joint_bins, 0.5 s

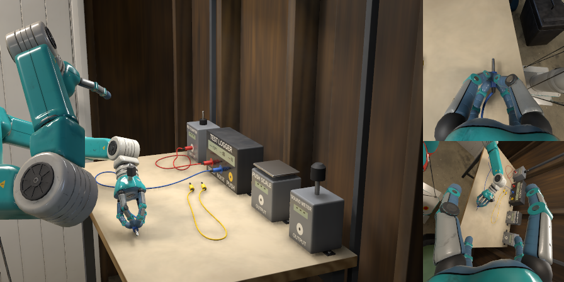R joints 84 55 -17 127 105 -82 104, 322 -81 396, 25 74 -62, 97 -18 18, 126, tips 0 -73 123, 72 0 123, 0 72 123, -72 0 123. L joints 49 46 -46 107 -94 61 -74, 449 78 40, 6 -70 -71, -66 -56 49, 4, tips 0 3 122, 6 0 123, 0 -14 122, -15 0 121. Torso joints 382. Base. Camera 375 -1260 632, 19 94 -27, 98 -20 0

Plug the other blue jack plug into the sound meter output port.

128 128 128 128 128 128 128 255 128 128 128 128 128 128 128 128 128 128 128 128 136 131 132 133 133 134 136 0 128 126 126 127 128 126 128 129 126 129 128 126 128 128 128 128
